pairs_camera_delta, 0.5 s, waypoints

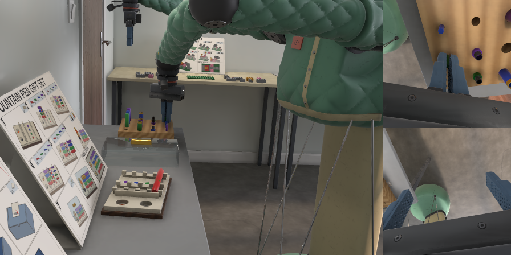R -255 -355 1788, -5 97 25, -8 -25 96, 110. L -88 -30 1504, -5 97 25, -95 -12 29, 5. Camera 422, 5 -97 -25

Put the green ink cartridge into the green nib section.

R: position x=+0 y=+0 z=+0 | L: position x=-14 y=-46 z=+3 rotation rx=+0.0 ry=+0.0 rz=+0.1 grip=-5
